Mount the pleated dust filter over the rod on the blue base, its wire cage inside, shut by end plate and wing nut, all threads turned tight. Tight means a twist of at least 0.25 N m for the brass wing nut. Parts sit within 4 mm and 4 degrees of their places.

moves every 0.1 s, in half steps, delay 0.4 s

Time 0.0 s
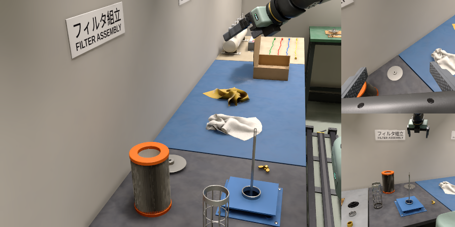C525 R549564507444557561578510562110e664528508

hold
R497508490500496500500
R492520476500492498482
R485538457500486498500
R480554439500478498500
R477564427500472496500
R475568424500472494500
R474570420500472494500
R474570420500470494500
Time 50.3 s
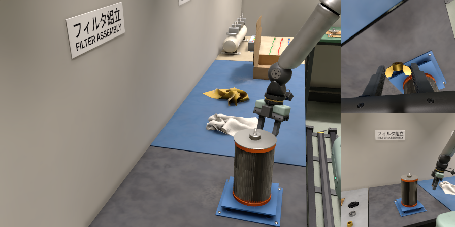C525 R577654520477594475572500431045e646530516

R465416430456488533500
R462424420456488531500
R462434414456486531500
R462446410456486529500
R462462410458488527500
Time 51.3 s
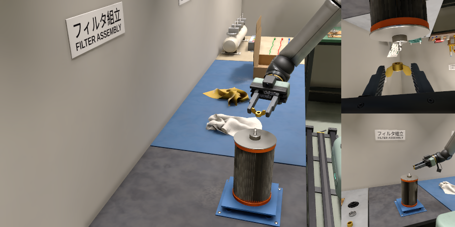C525 R559616483450528418586501449045e644530517

R502516498
hold
hold
hold
R500504500
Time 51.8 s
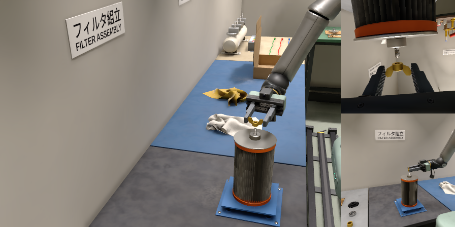C525 R557620477452517414587500451045e635534527

R502510502
R502510502498500498500
R502508500
R500508498
R500506500
R500504500
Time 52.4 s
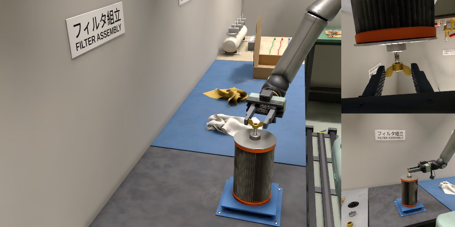C525 R557622478452517414587500451045e634534528

hold
hold
hold
R500504500
R500508500
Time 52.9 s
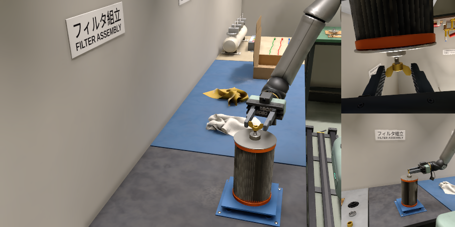C525 R558623477452517414587499451045e632535530

R500512500
R500510500
R500506500
R500502500500500500515
hold
hold
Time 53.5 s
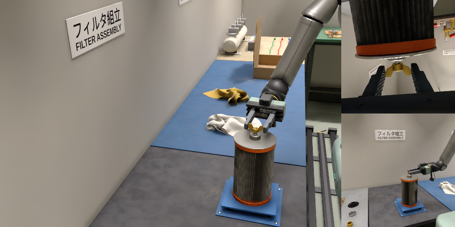C525 R557625477452517414587499451045e631536532

hold
R500500500502500500500
R500500500508500497500
R500500500516500493500
R502500500525500486500
R502500502533500480500
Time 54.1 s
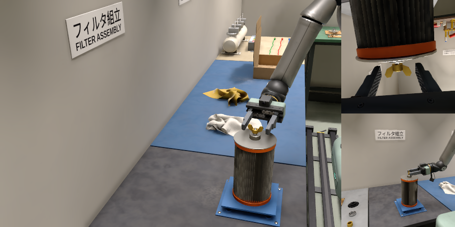C525 R557626477452517414587499451060e630537532

R502500502538498477500
R500502502542498477500
R500500500542500477500
R500500502542500475500
R502500502542500475500
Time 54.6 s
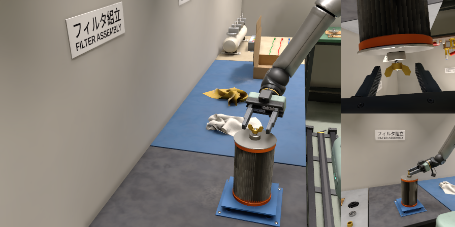C525 R558626478456541420587499451060e639532521

R500500502544500475500
R502500502544500477500
R500500502542500477500
R502500502542500475500
R500500502542502475500
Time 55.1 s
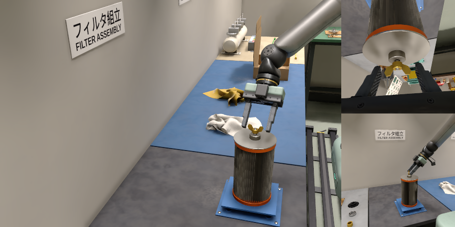C525 R558626478472581448588499452060e650529506

R500500502540502477500
R500500504537500481500
R500500504527500486500
R500500502517500491500
R500502502510500495500
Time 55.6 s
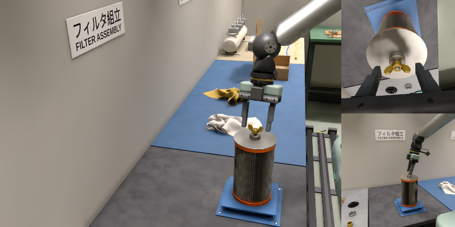C525 R558625478490598481588499452060e645529508

hold
R502500500
hold
R502500504
R508500526
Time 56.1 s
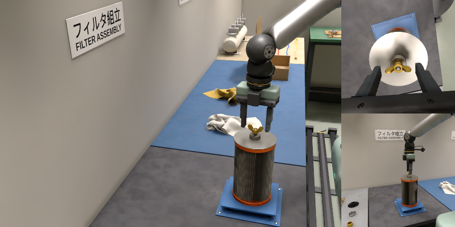C525 R558625479500600500588500452060e636531510

R511500545
R493500537
R471500514
R473502482500492498500
R485500459500484500500
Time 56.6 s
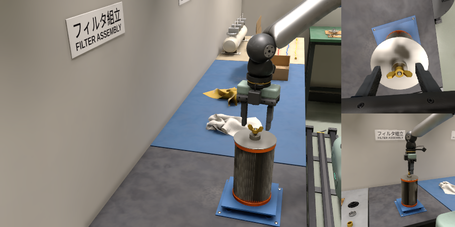C525 R559625482500600500588500452060e637531510

R479500453502482500500
R467500458500482500500e453516513
R460500477498482500500
R462500501500482502500
R467500518500480502500
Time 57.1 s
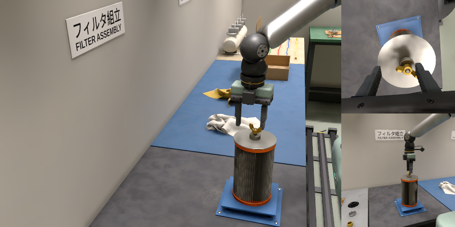C525 R554625481500600500591500459060e633532511

R476500534500480500500
R497500542500482500500
R515500539500482502500
R530500528500482502500
R537502509500480500500
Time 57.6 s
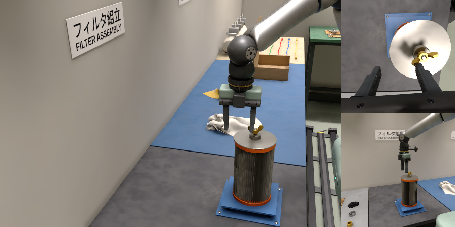C525 R545625478500600500597500476060e622536515

R537502485500480498500
R532500468500482498500
R519500453500482500500
R504500446500480500500
R486500451500480500500
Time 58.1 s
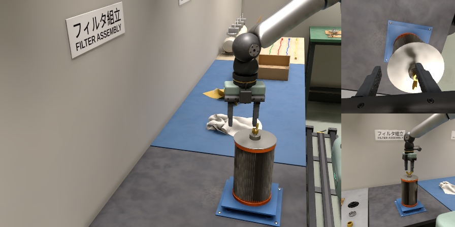C525 R551626485500600500600500494059e629534516

R471500464500482500500
R463500485500482500500
R460500505498482500500
R470502524498482500500
R483502539500482500500
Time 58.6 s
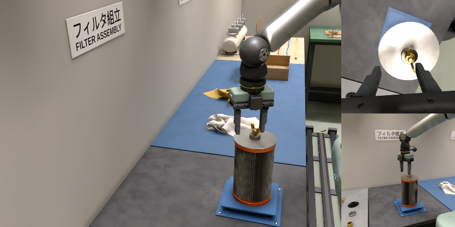C525 R551626473500600501599500514061e625535514

R499500542500482502500
R515500537500480502500
R533500520500480500500
R540500501502482500500
R541500481502482500500
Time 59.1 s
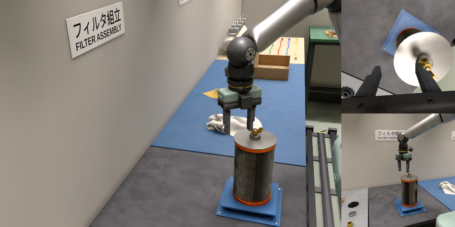C525 R545626478500600500595500531060e621537518

R537500461500480498500
R523500452500480498500
R506500449500482500500e478508502
R485502459500482500500
R470502474500482500500
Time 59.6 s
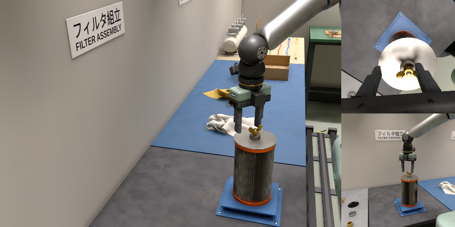C525 R555626477500600500588500548060e629534516

R461500493498482500500
R463500513498482500500
R470500530500482502500
R483500539500480502500
R505502538500480500500
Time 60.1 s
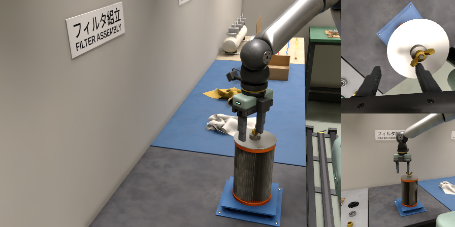C525 R551626468500600500578499563060e620537518

R524502530500482500500
R539500513500482500500
R548500499500480500500
R547500481502480500500
R542500465500482498500
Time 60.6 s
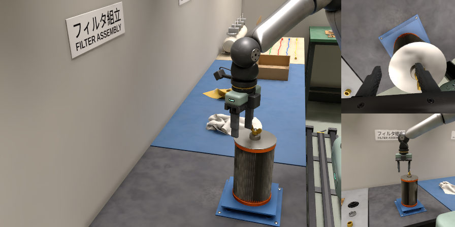C525 R548626476500600500567500574059e620538522

R523502456500482498500
R503500456500482500500
R482500465500482500500
R468500478500482500500
R460502499498482500500
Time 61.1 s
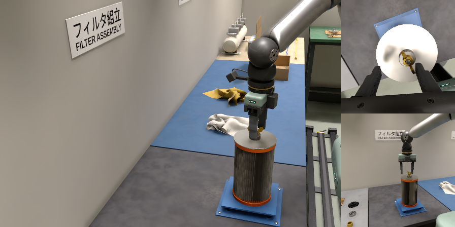C525 R559626471500600500551500586060e628534519

R461500515498480500500
R472500530500480500500
R489502539500482500500
R513500535500482502500
R530500530500480502500
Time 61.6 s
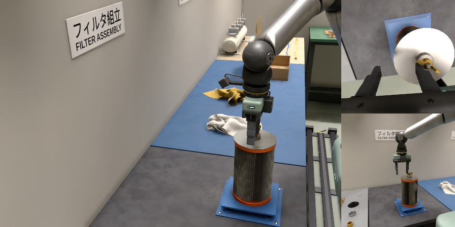C525 R552626467500600500534500594060e618539522

R545500517500480500500
R551500506500482500500
R529500514
R500500526
R490502523500500498500
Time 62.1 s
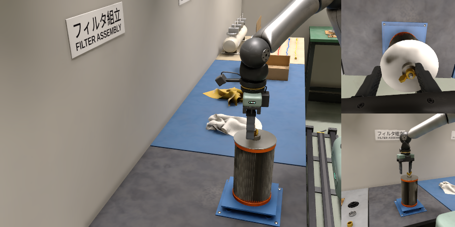C525 R554626475499600499518501598059e622538525

hold
hold
hold
R498500498
R496500498502500500460
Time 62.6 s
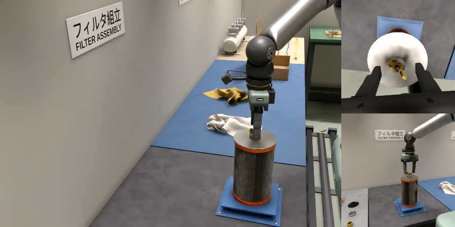C525 R558627479500600500512500599060e629536527

R496500498502500500460
R500500500500500500476
hold
R500500502500500500497
hold
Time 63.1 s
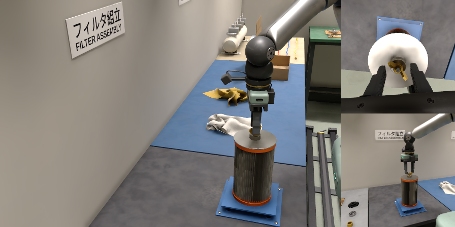C525 R558627479500600500512500599027e628536526

R500500500500506500500
R500500500500534500500
R500500500500566500500
R500500500500580500500
R500500500500582500503
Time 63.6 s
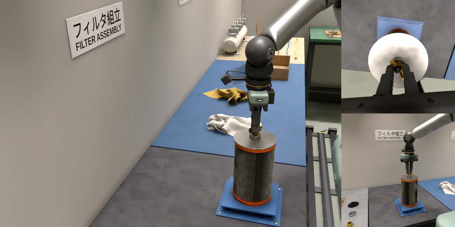C525 R558627479500600500512500599016e628536526

R500498500500580500500
R500498500500580500500
R500500500502580500497
R500500498502578500500
R500500498500560500500
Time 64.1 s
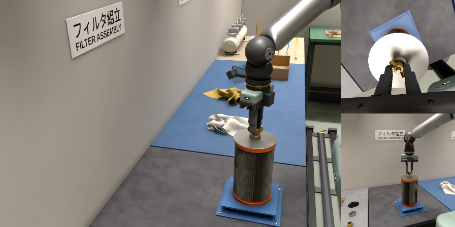C525 R558627479500600500570500572020e631534520

R500500498500540500500
R500500498500522500500
R498500498500508500508
hold
hold
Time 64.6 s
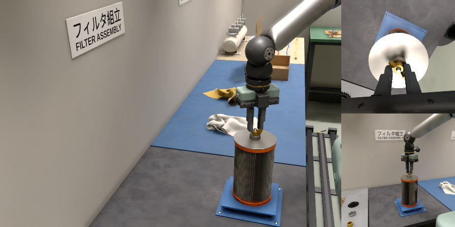C525 R558627479500600500599500515020e633532515

hold
hold
R500500498498498502531
R500498498498492502500
R500486500
R500468502
